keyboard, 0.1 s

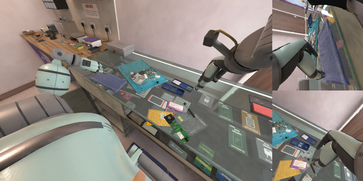R 236 227 255, -14 99 10, 61 0 79, 21, tips 15 21 125, 15 72 126, 6 43 74, -10 41 66. L -248 352 511, 10 78 62, -99 0 16, 38, tips 15 -11 125, 15 -83 125, 6 -43 74, -10 -41 66. Camera 412, -1 72 69, 100 1 0

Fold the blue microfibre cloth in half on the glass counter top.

L> d3 f1 s1 e1
